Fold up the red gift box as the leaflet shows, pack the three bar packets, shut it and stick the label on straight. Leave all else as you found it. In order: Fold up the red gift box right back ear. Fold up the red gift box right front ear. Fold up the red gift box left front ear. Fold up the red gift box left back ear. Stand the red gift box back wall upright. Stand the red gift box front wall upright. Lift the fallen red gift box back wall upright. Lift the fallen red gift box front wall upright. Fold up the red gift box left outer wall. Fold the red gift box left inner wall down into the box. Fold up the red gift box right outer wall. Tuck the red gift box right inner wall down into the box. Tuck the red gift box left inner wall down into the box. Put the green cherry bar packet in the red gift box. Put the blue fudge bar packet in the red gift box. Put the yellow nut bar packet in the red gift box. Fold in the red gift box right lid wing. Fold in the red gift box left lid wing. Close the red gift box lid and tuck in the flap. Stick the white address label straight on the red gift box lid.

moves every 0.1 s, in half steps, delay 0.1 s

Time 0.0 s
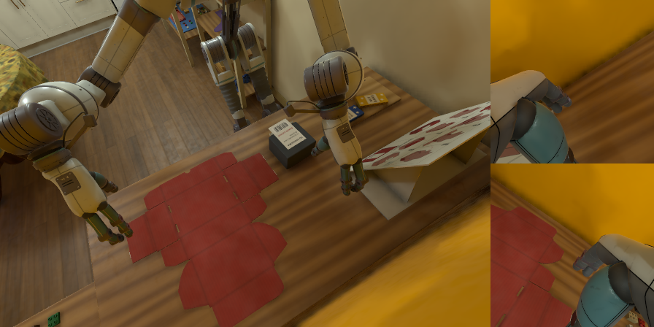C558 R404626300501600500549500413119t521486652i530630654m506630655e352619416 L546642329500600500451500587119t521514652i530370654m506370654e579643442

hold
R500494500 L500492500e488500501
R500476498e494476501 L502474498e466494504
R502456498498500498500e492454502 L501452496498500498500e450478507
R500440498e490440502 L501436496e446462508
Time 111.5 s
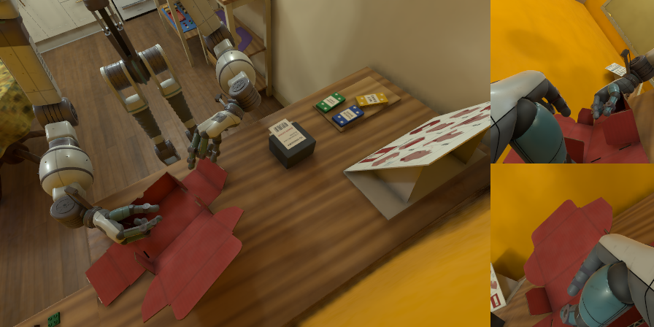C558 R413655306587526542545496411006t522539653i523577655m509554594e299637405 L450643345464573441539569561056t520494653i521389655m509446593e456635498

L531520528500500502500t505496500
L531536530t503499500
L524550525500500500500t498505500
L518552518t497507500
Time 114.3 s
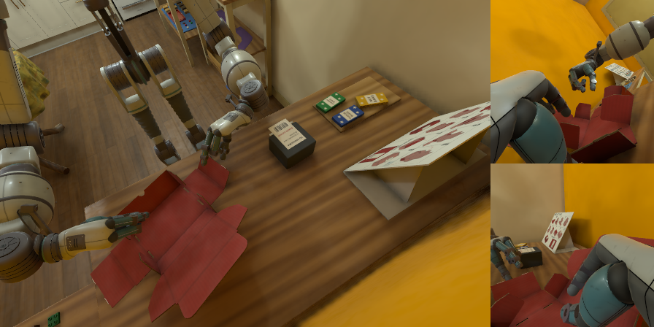C558 R411638299540574554591462485005t521539653i523577655m509555593e300621362 L458651352463572441538570561057t521495653i521389655m509446593e455634503

R498500492461460509500
R498500492461460509500
R498500492463460508500
R498500492463460508500
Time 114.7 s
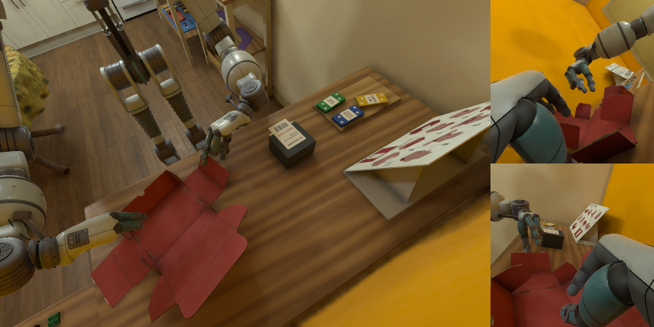C558 R410639297523589540592467520005t521539653i523577655m509555593e303615351 L458651352463572441538570561057t521495653i521389655m509446593e455634503

R498500492463460508500 L500500500
R496502493461460507500
R496502493461460507500
R496502493462460506500
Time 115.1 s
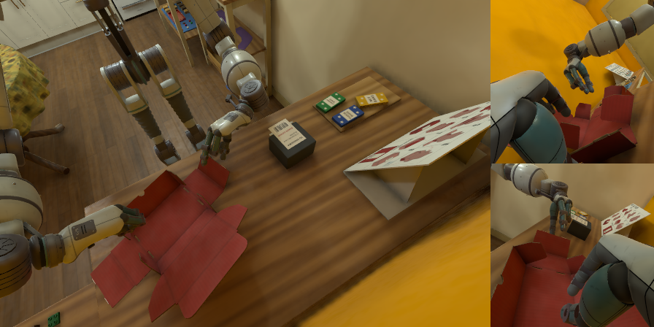C558 R409640295510598518583481552005t521539653i523577655m509555593e305609344 L458651352463572441538570561057t521495653i521389655m509446593e455634503

R497502495463460508500
R497502497471468507500
R498500498484482503500
hold
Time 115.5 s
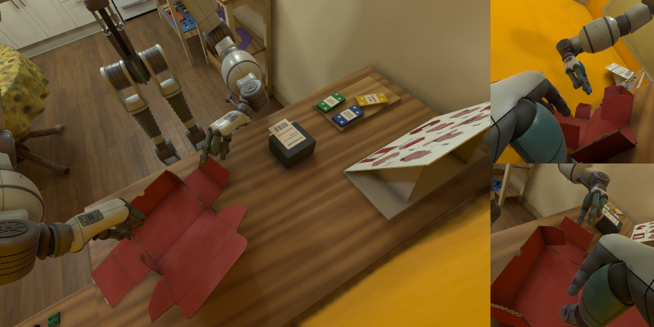C558 R408640293504600497568499573005t521539653i523577655m509555593e305604339 L458651352463572441538570561057t521495653i521389655m509446593e455634503

hold
hold
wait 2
L500498502
R498498502 L498496502
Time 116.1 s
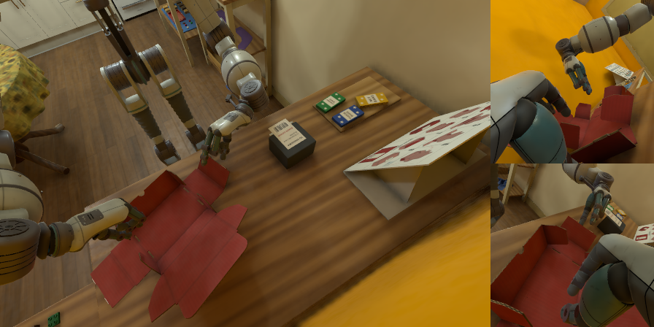C558 R408640293504600497567500574005t521539653i523577655m509555593e305604339 L458651352463572441538570561057t521495653i521389655m509446593e455634503

L498496502
R498498502
hold
hold
hold
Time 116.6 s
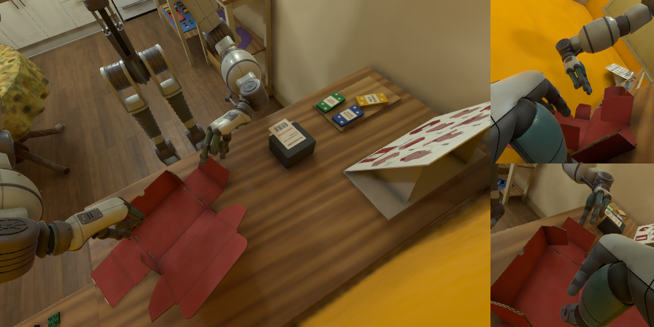C558 R408640293504600497567500574005t521539653i523577655m509555593e305604339 L457650352463572441538570561057t521495653i521389655m509446593e455634503

Rt500495501i499508500m500500502
Rt499473503i499533499m499509520
Rt498446496i498561488m497543543
Rt499432482i505564480m496579540
Rt499446477i508548478m498587517
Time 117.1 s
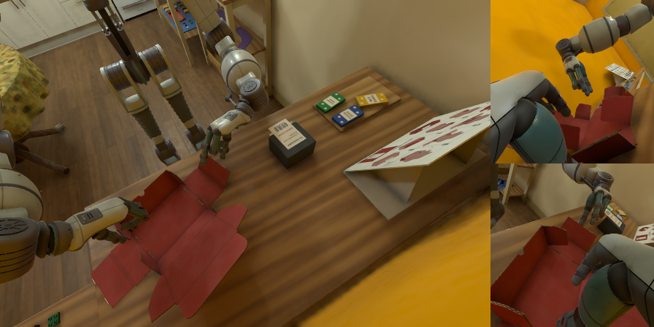C558 R408640293504600497567500574055t521512656i522610654m507566618e305604339 L457650352463572441538570561057t521495653i521389655m509446593e455634503

Rt501468479i507525485m501558497
Rm501526494
Rm501513494
hold
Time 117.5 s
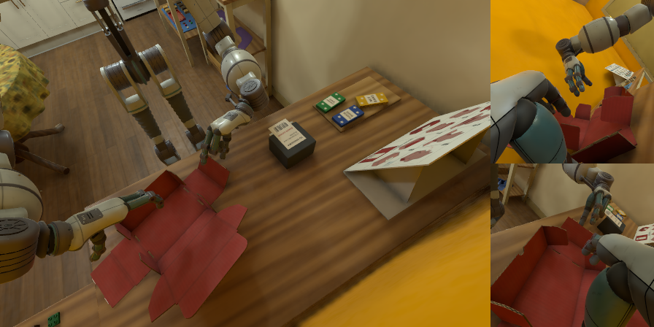C558 R408640293504600497567500574119t521457632i529659632m505652635e305604339 L457650352463572441538570561057t521495653i521389655m509446593e455634503

hold
Lt500501500i501498500m500500502
Lt500505500i503493500m499498518
Lt500512500i506488500m498481543
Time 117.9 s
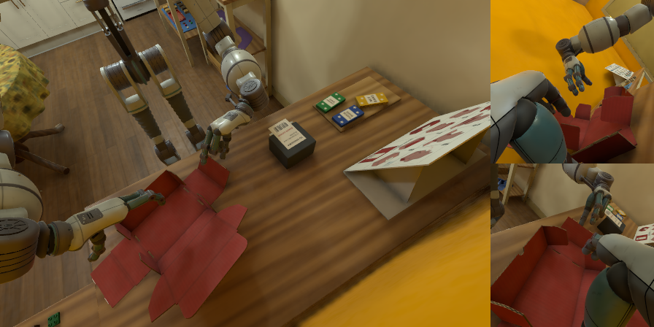C558 R408640293504600497567500574119t521456630i529659631m506660631e305604339 L457650352463572441538570561057t521495653i521389655m509446594e455634503

Lt500516499i507485499m497442555
Lt500513498m498430539
Li503494499m500454517
Lm500476501
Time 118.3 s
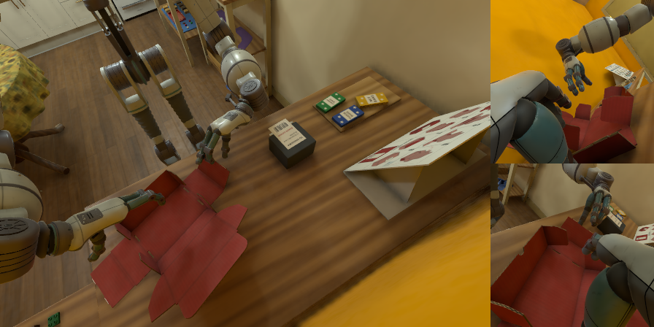C558 R408640293504600497567500574119t521456630i529659631m506660631e305604339 L457650352463572441538570561107t521511652i529372654m506395653e455634503

Lm500490499
hold
hold
hold
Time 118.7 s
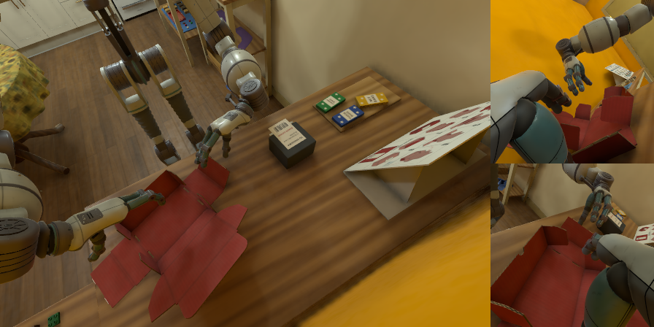C558 R408640293504600497567500574119t521456630i529659631m506660631e305604339 L457650352463572441538570561119t521514651i530370653m506371654e455634503

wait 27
R500508498500506500500t500501501i500498502m500499502 L500502500500496500500t500492502i500505501m500502500
R499516496498510500500t500505504i500495505m500496505 L500504498498494500500t500489502i500508501m500505500
R499522496500514500500t500508508i500492508m500492508 L498506498498492500500t500487501i500510501m500508500
R499520496500514500500t501511509i500490509m500490509 L499506496496492501500t500488500i500510500m500510500
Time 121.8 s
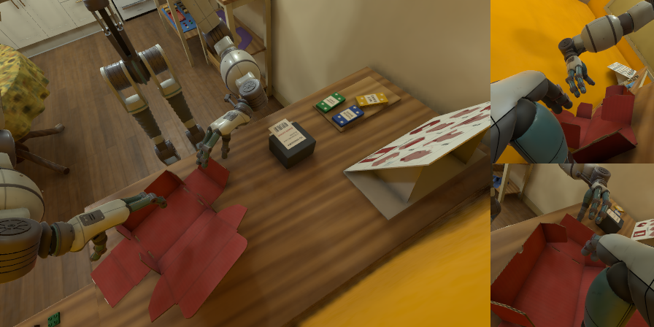C558 R408642292503600496571500571119t521459633i529656634m506657635e304605340 L457651352464571440536570561109t521505653i530377655m506374654e454634504

R499524496500514500500t501511509i500489509m500489509 L499506496498492500500t500496500i500510500m500511500
R499528496498512500500t500510507i501489508m500489509 L499508496498492500500t500496500i500504500m500511500
R502532498500510500500t500507505i501494505m500495504 L497508495498492500500i500504500m500505500
R502536498500508500500t500504502i500495503m500495503 L494510493498494502500i500501500m500499500
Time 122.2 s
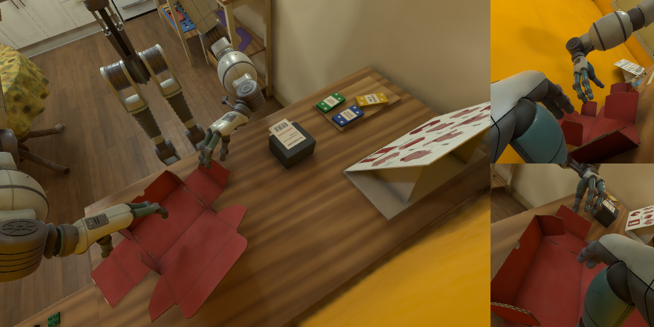C558 R408647292503600496577500564119t521472644i530643646m506644646e303607342 L457652351467570437533571562089t521497653i530387655m506387654e450635504

R500538500500506500500t500503501i500497502m500496502 L494510491498496500500t500493500i500505500m500501500
R498538498t500500501m500499500 L494508493t500499500i500501500
R500538500t500498498i500494502m500496501 L494506493500498500500t500496500i500503500
R500538500t500495497i500499500m500499501 L494506493t500503500i500499500
